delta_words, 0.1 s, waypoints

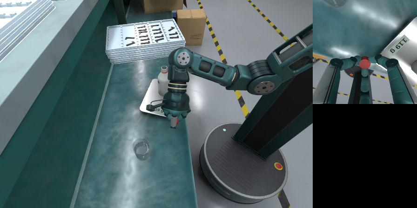R 49 532 350, 0 100 0, 18 0 98, 23, tips 0 -19 152, 17 10 151, -18 10 152. Camera 584, -3 77 63, 100 4 0

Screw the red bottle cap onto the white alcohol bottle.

R up 42 close 15t500520490i475486484m526485484
